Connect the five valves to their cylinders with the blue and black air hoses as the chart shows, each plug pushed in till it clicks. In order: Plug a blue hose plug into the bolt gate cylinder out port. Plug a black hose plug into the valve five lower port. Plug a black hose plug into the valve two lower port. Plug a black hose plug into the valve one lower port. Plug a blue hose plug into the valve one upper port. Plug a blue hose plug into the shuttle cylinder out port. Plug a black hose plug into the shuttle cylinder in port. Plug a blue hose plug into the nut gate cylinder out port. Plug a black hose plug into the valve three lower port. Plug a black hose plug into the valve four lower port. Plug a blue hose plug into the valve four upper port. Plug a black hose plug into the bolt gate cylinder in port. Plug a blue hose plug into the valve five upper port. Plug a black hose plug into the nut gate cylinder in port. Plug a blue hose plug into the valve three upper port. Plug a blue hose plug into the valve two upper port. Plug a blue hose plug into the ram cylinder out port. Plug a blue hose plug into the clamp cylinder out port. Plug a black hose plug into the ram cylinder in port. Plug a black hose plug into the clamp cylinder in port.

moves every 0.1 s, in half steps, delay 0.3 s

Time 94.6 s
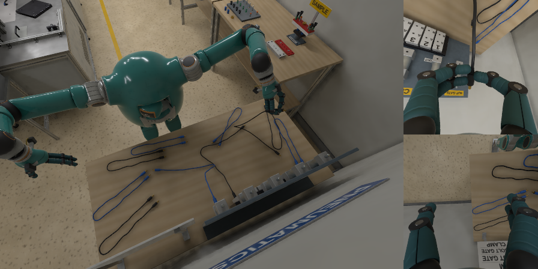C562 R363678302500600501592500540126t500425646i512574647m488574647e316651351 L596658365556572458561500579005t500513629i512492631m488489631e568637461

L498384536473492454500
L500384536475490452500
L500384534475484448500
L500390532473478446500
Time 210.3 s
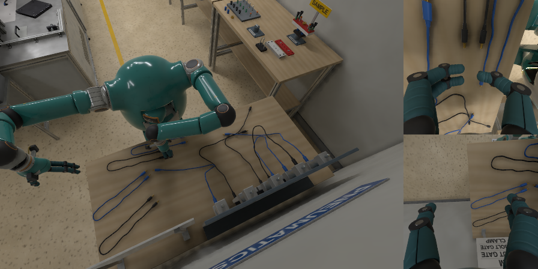C562 R367678294500600501592500540126t500425646i512574647m488574647e321650343 L465723343511599512472492596020t500519630i512482631m488482631e533649349

B501486499
B500490500
B500494501
hold
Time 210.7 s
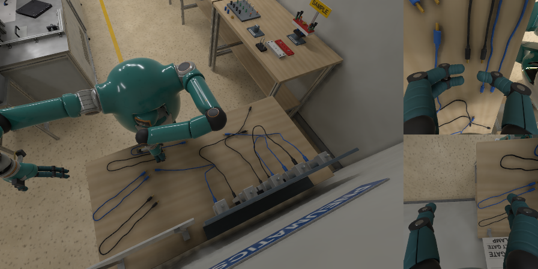C562 R358678289500600501592500540126t500425646i512574647m488574647e312650338 L457723339511599512472492596020t500519630i512482631m488482631e524649345

hold
hold
hold
hold
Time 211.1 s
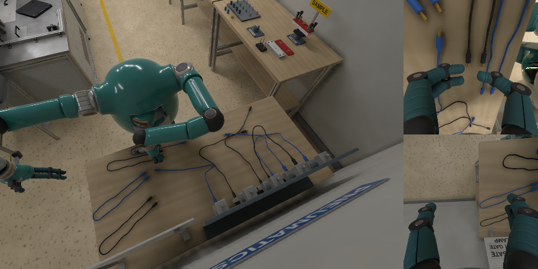C562 R356678288500600501592500540126t500425646i512574647m488574647e310650337 L455723338511599512472492596020t500519630i512482631m488482631e521649343

L496512498
L492526495
L494536496
L498538498
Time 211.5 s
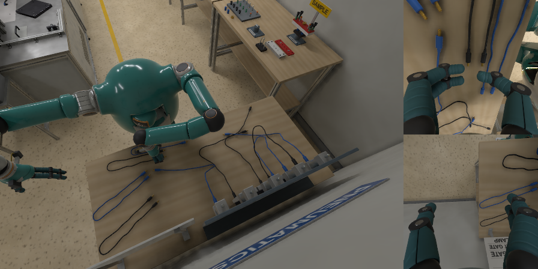C562 R357678289500600501592500540126t500425646i512574647m488574647e310650337 L455723338511599512472492596020t500519630i512482631m488482631e521649343

L500536500
L500526500
L500514500
hold
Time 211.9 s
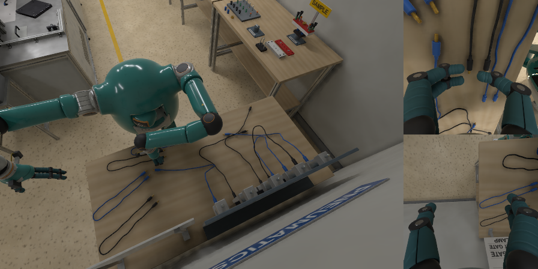C562 R357678288500600501592500540126t500425646i512574647m488574647e310650337 L454732337511599512472492596020t500519630i512482631m488482631e520655342

hold
hold
hold
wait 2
L500502500498500500500
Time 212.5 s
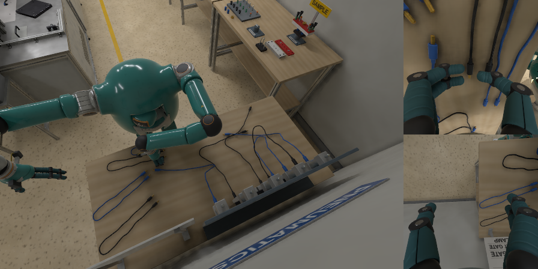C562 R357678288500600501592500540126t500425646i512574647m488574647e310650337 L454734337511599512472492596020t500519630i512482631m488482631e519656342

L502506502494502498500
L504510502490504497500
L504510502488504497500
L502510502490502497500
L500512502
L500512500
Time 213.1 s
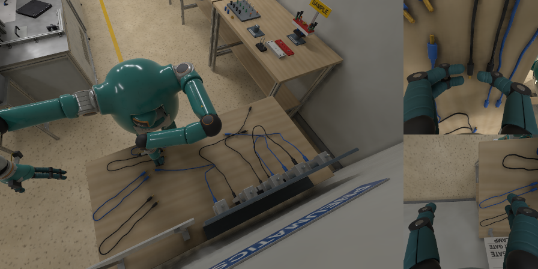C562 R357678288500600501592500540126t500425646i512574647m488574647e310650337 L455735337512599508473496596020t500519630i512482631m488482631e519656342

L500512500
L500508498
L502504494
L503502490
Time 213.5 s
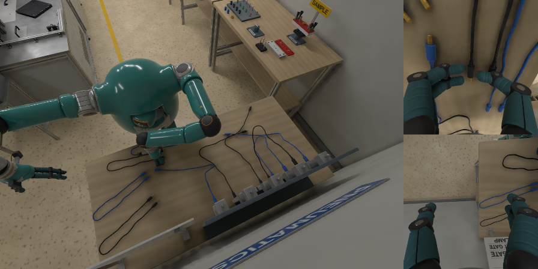C562 R357678288500600501592500540126t500425646i512574647m488574647e310650337 L455737338513599503474500597020t500519630i512482631m488482631e518656341

L503500488
L503500488
L503500488
L503500490
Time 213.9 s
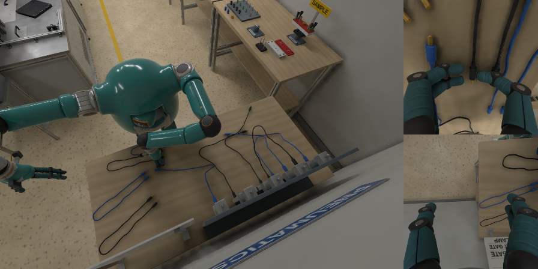C562 R357678289500600501592500540126t500425646i512574647m488574647e310650337 L455738336513599503474500597020t500519630i512482631m488482631e519657341

L505500490
L503504492
L500508496
L500510500
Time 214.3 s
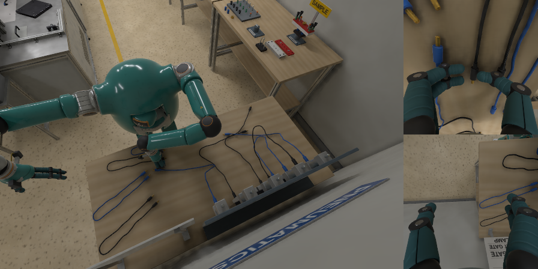C562 R357678288500600501592500540126t500425646i512574647m488574647e310650337 L456738334513599503474500597020t500519630i512482631m488482631e519657341

L500510500
L500510500
L500510500
L500500500
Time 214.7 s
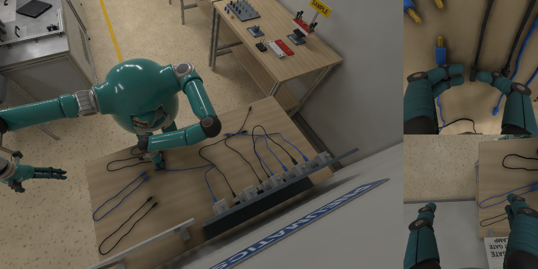C562 R357678288500600501592500540126t500425646i512574647m488574647e310650337 L456740333513599503474500597020t500519630i512482631m488482631e519659341

Li500499501
hold
hold
hold
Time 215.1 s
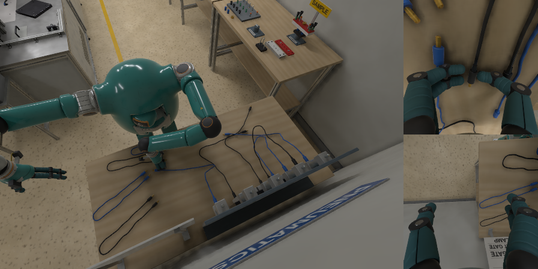C562 R357678288500600501592500540126t500425646i512574647m488574647e310650337 L456740333513599503474500597020t500519630i512482630m488482631e519659341

hold
Lt500495500i500505500m500505500
hold
Li500505500m500505500
Lt500497500i500505500m500505500
Lt500502500i500505500m500499500
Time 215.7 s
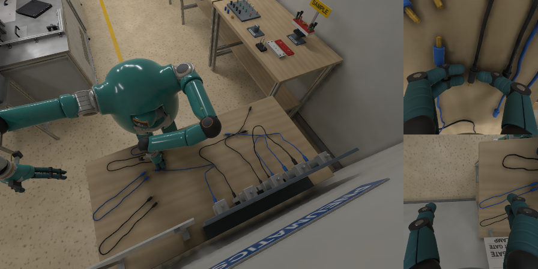C562 R357678288500600501592500540126t500425646i512574647m488574647e310650337 L456740333513599503474500597018t500518630i512483630m488483631e519659341

Lt500498498i500502499m500503499
Lt500492494i500505496m500507496
Lt500486491i500508494m500511494
Li500509494m500510494
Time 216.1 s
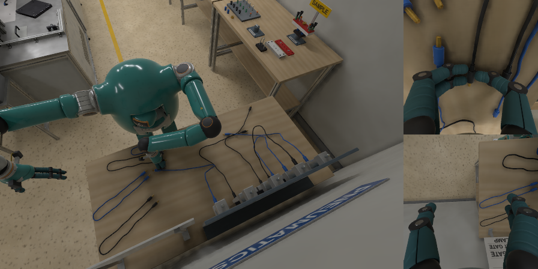C562 R357678288500600501592500540126t500425646i512574647m488574647e310650337 L456740333513599503474500597010t500515630i512488631m488487631e519659341

Lt500487493i500511495m500511495
L500492500
L500470500
L498448500500502500500i500511494m500511494
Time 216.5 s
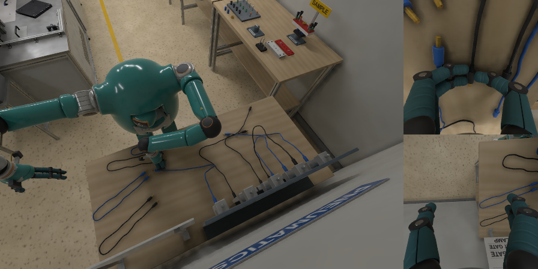C562 R357678288500600501592500540126t500425646i512574647m488574647e310650337 L456741333513599503474500597007t500513628i512489629m488488630e519659341

L488432497500508500500
L480426495500522500500
L472424492500544500500
L466424492500562500500
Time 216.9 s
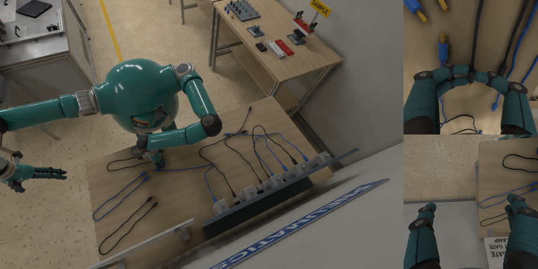C562 R357678288500600501592500540126t500425646i512574647m488574647e310650337 L456735333513599503474500597007t500513629i512489630m488488630e520655342

L461420489500574500500
L455414489500580498500e464456500
L447412486500582498500e458452501
L443408486498584498500
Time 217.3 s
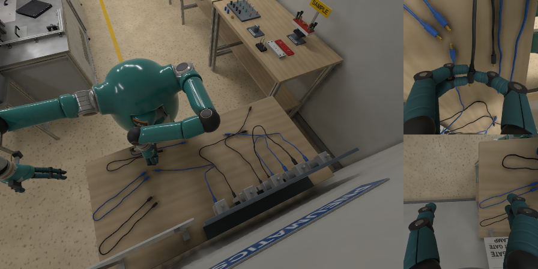C562 R357678288500600501592500540126t500425646i512574647m488574647e310650337 L451718331513599499504501600007t500513629i512489630m488488630e516646342

L443408486498582498500
L443406486498582498500
L445400486494582496500
L451394487488582495500
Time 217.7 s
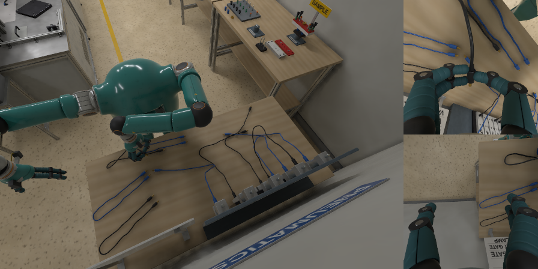C562 R357678288500600501592500540126t500425646i512574647m488574647e310650337 L438697328511599490566500575007t500513629i512489630m488488630e505635342

L458386491484582497500
L470384496482580499500e494450524
L486380501474576500500
L500380504466574506500
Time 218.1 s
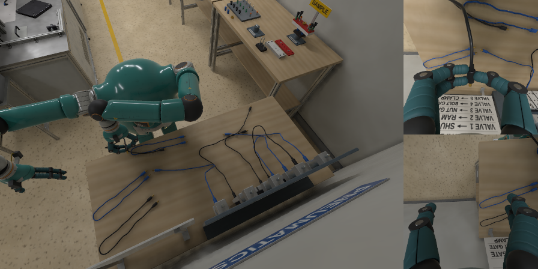C562 R357678288500600501592500540126t500425646i512574647m488574647e310650337 L428678325506598481595500531007t500513629i512489630m488489630e499629344

L513380509461572511500t500488493i500511493
L525376510459568517500t500489494
L535374512456562525500t500488493i500512493m500511493
L541372515454556533500
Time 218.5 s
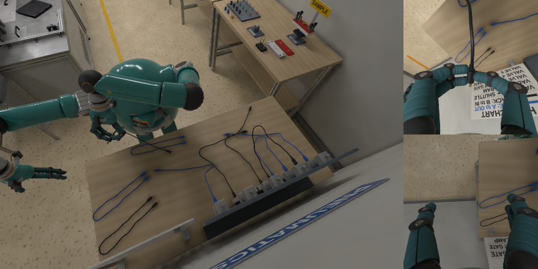C562 R357678289500600501592500540126t500425646i512574647m488574647e310650337 L424652325490593464597501475007t500513629i512489630m488489630e502619349

L545366517453544539500
L551362519457532543500m500511494
L561366524461520544500e572526531
L576376529463510544500
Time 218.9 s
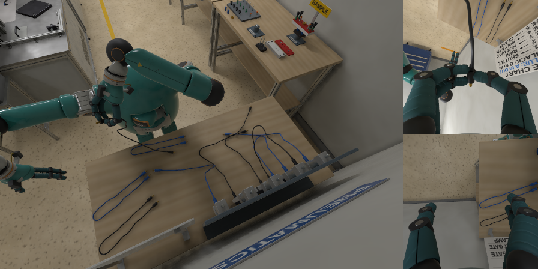C562 R357678288500600501592500540126t500425646i512574647m488574647e310650337 L429624328454573449574501433006t500513629i512489630m488489630e520621354

L598396540465498542500t500490494i500510494m500509495
L619424548469488540500t500491495i500509494m500508495
L633454555472480532500t500492496i500508495m500508496
L639478557474476526500t500490494i500510494m500509495
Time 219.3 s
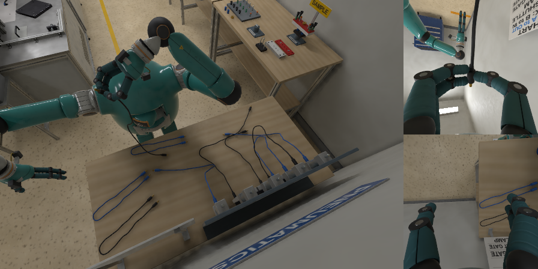C562 R357678288500600501592500540126t500425646i512574647m488574647e310650337 L445592334426531441562499422006t500513629i512489630m488489630e541629363

L641492557479476521500t500489493m500510494
L643500557483478517500t500488493i500511493
L643504557485478513500e548576569
L643504557489478507500e535570554
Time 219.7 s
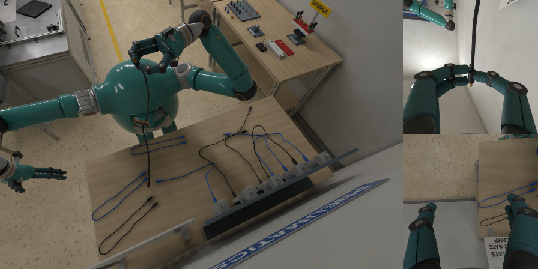C562 R357678288500600501592500540126t500425646i512574647m488574647e310650337 L470582344430504428572500430006t500513629i512490630m488489630e556639376

L645502556494482504500m500511494e523554548
L645500556498484502500e517540541
L647500556500484502500e513526541
L647500556502484500500e511514539
